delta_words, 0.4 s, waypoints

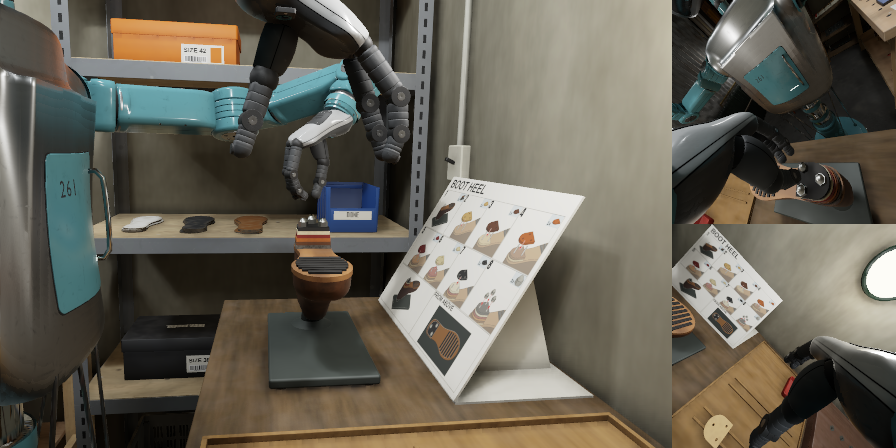R -16 -4 400, 0 100 0, 97 0 24, 96, tips 15 -12 123, 21 106 124, 4 106 125. L -45 70 823, 0 100 0, 71 0 70, 20, tips 15 -30 124, 24 -65 126, 6 -64 125. Base. Camera 314, 0 15 99, 100 -2 0

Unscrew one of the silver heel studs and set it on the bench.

R right 0 L right 2 down 3 away 13 tipaway 0 close 1t500500500i500500500m500500500 B500500500
